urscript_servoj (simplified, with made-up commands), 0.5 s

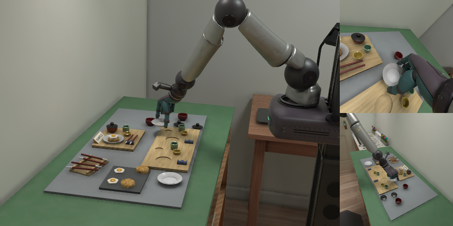R joints -27 53 -38 107 11 1 54, 576 -90 74, 12 8 -99, 58 -81 1, 53, tips 15 3 125, 15 96 127, 6 45 64, -10 42 57, -21 41 52. Torso joints 775. Base. Camera 211 1467 689, 20 -92 -34, -98 -22 3
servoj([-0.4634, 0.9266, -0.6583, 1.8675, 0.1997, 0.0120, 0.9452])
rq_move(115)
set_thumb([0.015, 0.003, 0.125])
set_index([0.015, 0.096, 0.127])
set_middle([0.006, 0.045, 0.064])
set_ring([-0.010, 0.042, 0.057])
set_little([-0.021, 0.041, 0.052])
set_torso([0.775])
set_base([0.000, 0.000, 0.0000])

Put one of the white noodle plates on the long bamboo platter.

servoj([-0.7258, 0.9825, -0.7298, 2.0345, 0.3248, -0.0415, 1.0607])
rq_move(156)
set_thumb([0.015, 0.008, 0.126])
set_index([0.014, 0.092, 0.128])
set_little([-0.021, 0.041, 0.053])
